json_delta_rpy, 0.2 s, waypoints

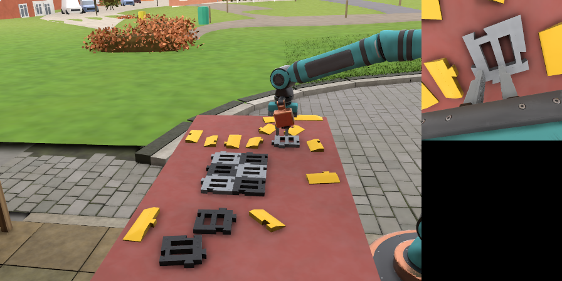R 624 -212 852, 0 0 -100, -100 -1 0, 25. Base. Camera 468 1278 1407, 27 -89 -37, -96 -28 -4

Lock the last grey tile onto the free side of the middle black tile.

{"arm": {"position": {"x": -17.3, "y": -20.8, "z": -17.3}, "rotation": {"roll": -0.1, "pitch": 0.1, "yaw": 4.8}}, "base": {"forward": 0.1, "left": 0.0, "turn_left": 0.0}}
